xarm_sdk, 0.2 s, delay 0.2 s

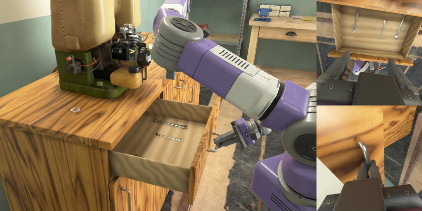R 434 78 741, 37 79 -48, -34 -37 -87, 10. L 527 221 1015, 0 0 -100, 70 -72 0, 94. Camera -249 623 1315, 82 -36 -44, -39 -92 1
right.set_servo_cartesian([433.6, 78.1, 740.9, -119.1, 7.4, -29.1])
right.set_gripper_position(89)
left.set_servo_cartesian([526.8, 220.8, 1015.5, -179.8, -0.1, 44.1])
left.set_gripper_position(850)

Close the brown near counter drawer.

right.set_servo_cartesian([481.7, 128.8, 740.9, -119.1, 7.6, -29.4])
right.set_gripper_position(4)
left.set_servo_cartesian([527.3, 220.6, 1015.1, -179.7, 0.0, 44.0])
